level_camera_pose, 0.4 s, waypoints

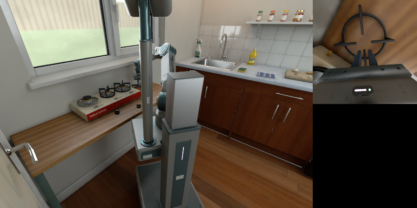R -153 544 1354, -2 100 9, 100 1 10, 20. Base. Camera 605, 0 48 88, 100 0 0
R462636588498600509600501510020 B500500500

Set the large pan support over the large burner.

R462635588498600509600501510001
